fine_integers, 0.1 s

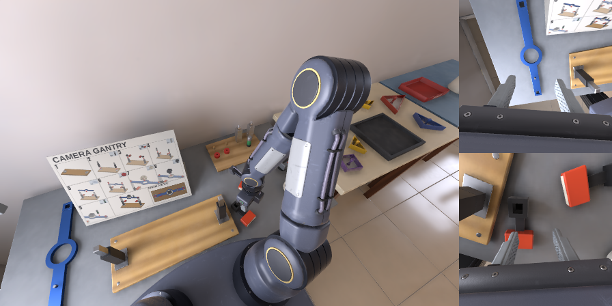R 292 -224 64, 1 0 -100, 47 -88 1, 53. L 439 441 322, 0 0 -100, -27 -96 0, 62. Base. Camera 42 -30 759, 57 -25 -78, -41 -91 0
29190,-22417,6371,30435,7542,69,5296,43868,44089,32226,-31115,4308,18,6176,0,0,0

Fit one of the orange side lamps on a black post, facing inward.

29582,-21687,7698,29082,11754,57,5046,43889,44062,32230,-31113,4307,17,6176,6,5,0
